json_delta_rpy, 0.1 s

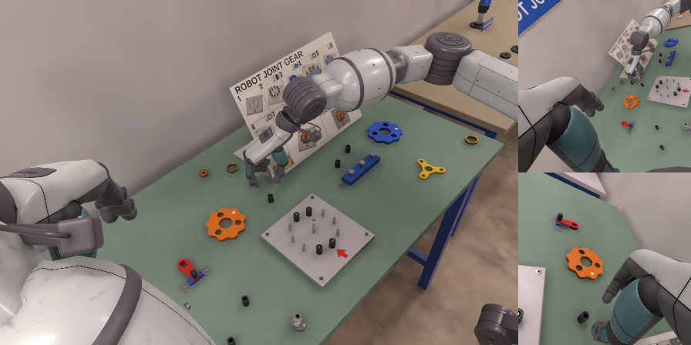R 823 58 71, -1 0 -100, 72 69 -1, 20, tips 22 30 153, 22 86 155, 9 54 92. L 669 560 479, 0 0 -100, -61 79 0, 119, tips 21 14 152, 30 -130 154, 6 -130 154. Base. Camera 380 644 820, 45 -56 -70, -83 -55 -9

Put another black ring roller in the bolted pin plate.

{"right": {"position": {"x": 15.9, "y": -2.2, "z": -0.2}, "rotation": {"roll": 0.0, "pitch": 0.0, "yaw": -7.7}}}
